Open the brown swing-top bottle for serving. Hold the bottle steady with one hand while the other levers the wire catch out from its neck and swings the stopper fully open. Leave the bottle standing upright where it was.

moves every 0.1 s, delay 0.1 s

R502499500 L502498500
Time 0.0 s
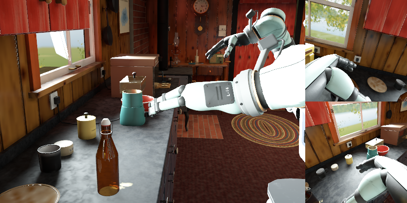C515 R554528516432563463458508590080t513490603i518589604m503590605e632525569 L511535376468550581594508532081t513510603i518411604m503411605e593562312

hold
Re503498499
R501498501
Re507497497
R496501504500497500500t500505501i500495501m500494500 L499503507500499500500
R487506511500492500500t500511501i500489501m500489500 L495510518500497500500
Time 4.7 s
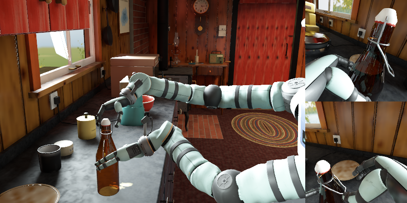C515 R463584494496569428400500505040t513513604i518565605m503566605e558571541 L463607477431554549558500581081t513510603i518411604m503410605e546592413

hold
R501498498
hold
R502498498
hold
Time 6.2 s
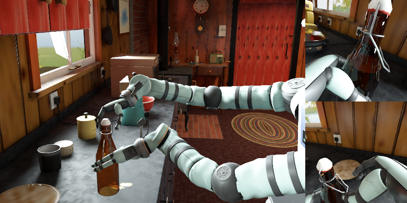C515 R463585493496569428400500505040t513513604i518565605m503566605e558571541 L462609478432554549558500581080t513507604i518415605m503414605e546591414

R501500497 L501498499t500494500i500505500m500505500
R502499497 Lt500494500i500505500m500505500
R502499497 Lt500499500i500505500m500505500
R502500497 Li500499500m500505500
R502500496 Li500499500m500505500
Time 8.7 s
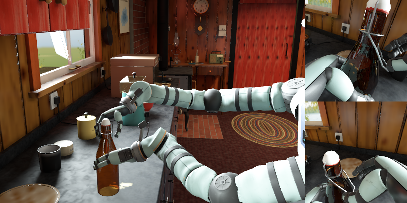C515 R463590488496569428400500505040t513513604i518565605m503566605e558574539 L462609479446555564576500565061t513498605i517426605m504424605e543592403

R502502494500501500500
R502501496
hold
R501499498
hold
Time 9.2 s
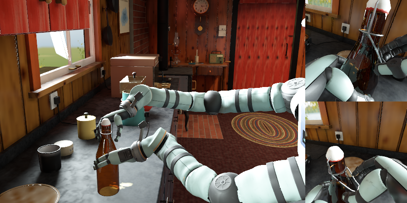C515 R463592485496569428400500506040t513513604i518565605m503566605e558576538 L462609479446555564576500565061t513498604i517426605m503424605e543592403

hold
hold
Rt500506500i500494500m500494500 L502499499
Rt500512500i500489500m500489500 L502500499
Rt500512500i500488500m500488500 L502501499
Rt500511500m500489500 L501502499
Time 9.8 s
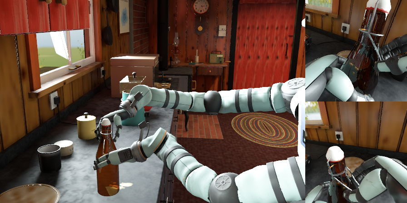C515 R463592485496569428400500506025t513520605i518558606m503557605e558576538 L462609479446554564576500565061t514498604i518426605m504424605e543592403

Rt501512496i499491497m500499498 L501502499
Rt503527489i499482493m500495496 L501503499
Rt505537480i499475488m501490494
Rt505534482 Lt500455490
Rt506534482i499473488m501488496
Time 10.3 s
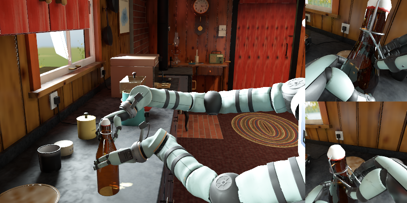C515 R463593485496569428400500506017t512525603i518557605m504554604e558576538 L462609479446554564576500565061t515498605i518426605m504424605e543592403

R501495501m500489496
R501494502i499472487m500490496
R501493503
R501492505
R501490508 Lt498455490
R502486510
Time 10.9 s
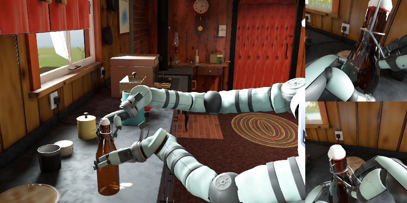C515 R463593486496569428400500506015t512527603i516557605m503552604e558576538 L462609479445554564576500565061t516499604i519426605m504425605e543592404

R502482511t506527485i501476489m500495498
R501484509t504516492i500484494m500497500
R500482507t504517491i500483492m500496499 L500502497
R500480505t504517491i499483492m500495499 L500501497
R501478504t500486507i500506503m500506504 L500500498
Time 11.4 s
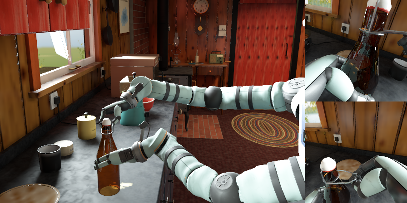C515 R463585491496569428400500506000t513542598i518544603m504545601e558571540 L462609479446554564576500565061t514499604i518426605m504425605e543592403

R502480505t500486506
R501485505m500505503 L500500498
R501492502
Ri499501500
hold
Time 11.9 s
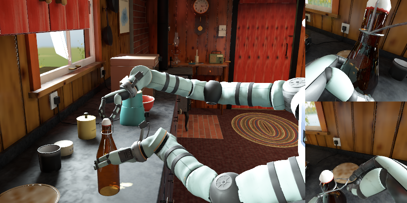C515 R463577494496569428400500506008t512530604i518550606m503550605e558566541 L462609479446554564576500565061t513499604i518426605m504425605e543592403

L501498499
hold
L501499498
L501499498
hold
Ri501499500m500498500
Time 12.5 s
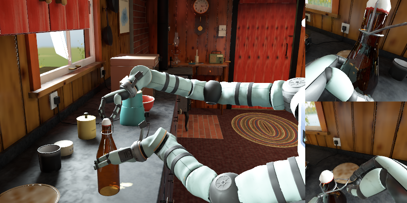C515 R463577494496569428400500506008t512529604i517550605m503550606e558566541 L462609479446555564576500565061t513499604i518426605m504425605e543592403

R502489498t500504500i501495500m500494500
R502478497
R502481487502500500500i500494500m500494500
R502493474503500500500t500504500i500495499
R501502466503500500500t500504500
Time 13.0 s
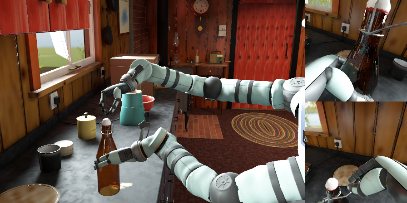C515 R463571491496570429400500506000t512533604i518545606m503543606e557562540 L462609479446555564576500565061t513499604i518426605m504425605e543592403

R501503464504500500500t500504500
R501503467505500500500t501506498i499495499m500497499
R501502472506500500500t503518491i498486494m501493496
R501505477507501500500t505531481i497477488m501489493
R501507481508501500500t506535476i497474484m501488492
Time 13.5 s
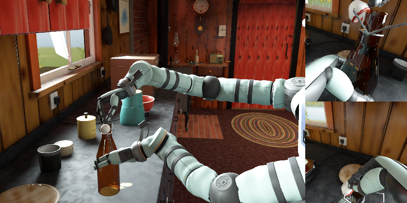C515 R463573474496577436400500506000t512537603i518542605m504540605e553560533 L462609479446555564576500565061t513499604i518426605m504425605e543592403

R501510485507500499500t507533478
R501511490506500499500t507530479
R501509493504500500500t507530479
R502505497t507529480i497479487
R502502499t505523485i499484491m501492495
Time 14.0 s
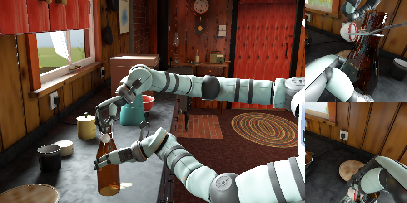C515 R463579468496583444400500506000t511541602i518538604m503539604e552559528 L462609479446555564576500565061t513499604i518426605m504425605e543592403

Rt503516490i500489494m500495497
R501493503499500500500t502509494i501494497m500498499
R501482508497500500500t501501498i503499500m500501501
R501474518494500500500t501496500i503503501m500502502
R501471528492500500500
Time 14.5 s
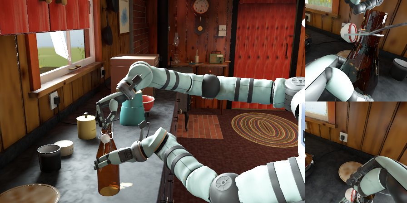C515 R463574471496581442400500506000t512539601i521539604m503540604e552558529 L462609479446555564576500565061t513499604i518426605m504425605e543592403

R501475534491500501500
R502482535491500501500
R502489525493500501500
R501495509m500499500
hold
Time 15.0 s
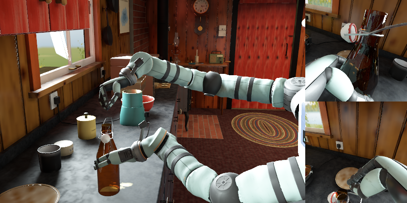C515 R463564487495572430400499506000t510536601i519538604m502542606e556557538 L462609479446555564576500565061t512499604i518426605m504425605e543592403

Rm501499499
hold
hold
R504496506t500498500i501504501m500501500e500503501 Lt500470497i500517499m500511499
R507494512499500500500t499484503i502518504m499513503 Lt500493500i500504500m500503500
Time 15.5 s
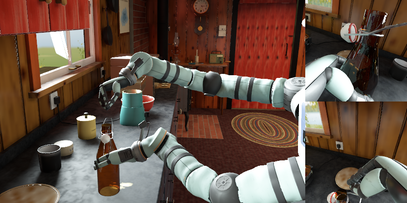C515 R464564487495572430400500506000t510536601i519539604m503542605e556558538 L462609479446555564576500565061t512499604i518426605m504425605e543592403

R507493514t499467503i502538503m498534503 Lt500501500i500499500m500499500
R507492515499500500500t501459501i502544501m500541501 Lt500501500i500499500m500499500
R507492514t502469499i499536497m502530498 Lt500501500i500499500m500498500
R508492514499500500500t502480497i498522495m502519496 Lt500501500i500498500m500498500
R508492513 Lt500505500i500492500m500494500
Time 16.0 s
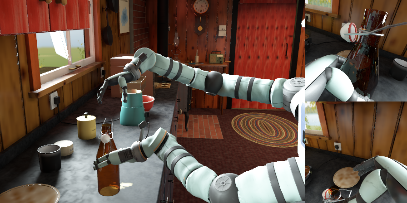C515 R467561495495570429400500506076t511495604i521583606m503583607e559557543 L462609479446555564576500565067t513502604i518423605m504422605e543593403

R508492513t501496499 Lt500510498i500487499m500489500
R508491513i499501500 L503496497t500509499i500489499m500490500
R508491513 L505494494t500504499i500495499
R508491512499500500500t501501501 L508491490
R508491513i499499500 L512487485
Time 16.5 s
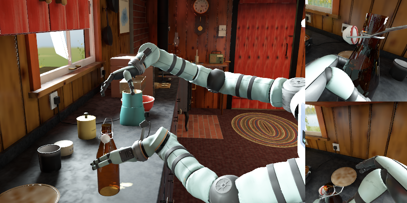C515 R471557504495569428400500507080t512489603i519590604m503590605e563556549 L464607477446555564576500565081t513512603i518411604m504411605e543594400

R508492512 L518482480t500499501e505514482
R507493510 L521477475e507517481
R506494507 L522473473
R505495506 L522472474
L519475478
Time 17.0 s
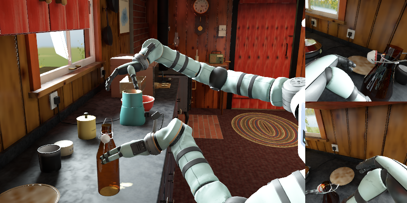C515 R473554510495569428400500507080t513490603i518589604m503590605e565555552 L474596466446555564576500565081t513511603i518411604m504411605e545600392

L514479482
L508487490
hold
L501498499
hold
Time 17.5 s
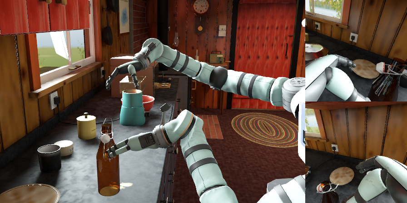C515 R473554510495569428400500507080t513490603i518589604m503590605e566554552 L478590460446555564576500565081t513511603i518411604m504411605e546603388

hold
hold
hold
hold
hold
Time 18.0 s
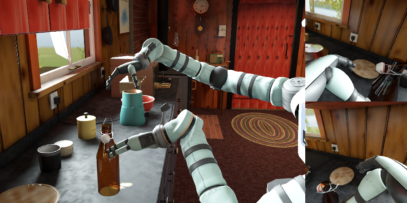C515 R474554510495569428400500507080t513490603i518589604m503590605e566554552 L478590460446555564576500565081t513511603i518411604m504411605e546603388

hold
hold
hold
hold
hold
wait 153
done
